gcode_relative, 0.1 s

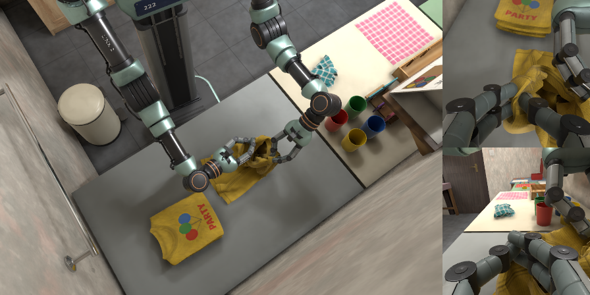R 509 66 155, -21 96 -18, 98 21 0, 0, tips 0 -4 145, 12 -1 146, -12 2 148. L 593 115 166, 16 -67 -72, -97 -23 0, 0, tips 0 10 147, 12 -7 147, -12 -6 148. Base. Camera 802 -203 1197, -29 16 -94, 45 89 1

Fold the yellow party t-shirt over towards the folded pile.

T1 G91 G1 X-4.2 Y-2.5 Z0.4 A-0.5 B-0.4 C-0.5 S0.0
T2 G91 G1 X0.2 Y-2.6 Z0.7
